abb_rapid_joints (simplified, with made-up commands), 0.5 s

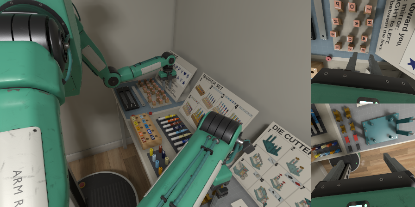R joints -4 60 -5 123 60 -98 31, 405 -424 267, 0 0 -100, 0 -100 0, 110. L joints 24 5 5 77 2 -100 83, 620 326 119, 1 1 -100, 100 -1 1, 32. Torso joints 880. Base. Camera 187 -626 740, 28 76 -59, 94 -34 1
T_ROB_R: MoveAbsJ [-3.9,60.4,-5.4,122.5,60.1,-97.9,30.8], v10, fine, tool0;
T_ROB_R: g_MoveTo 110.0;
T_ROB_L: MoveAbsJ [24.0,4.9,4.9,76.5,2.3,-100.4,83.3], v10, fine, tool0;
T_ROB_L: g_MoveTo 32.0;
Set_torso [880.5];
Set_base [0.0,0.0,0.0];

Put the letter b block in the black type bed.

T_ROB_R: MoveAbsJ [-3.8,60.4,-5.4,122.5,60.0,-97.9,30.8], v10, fine, tool0;
T_ROB_L: MoveAbsJ [23.7,4.4,4.5,73.0,1.8,-96.3,83.4], v60, fine, tool0;
Set_base [0.0,-0.2,0.0];
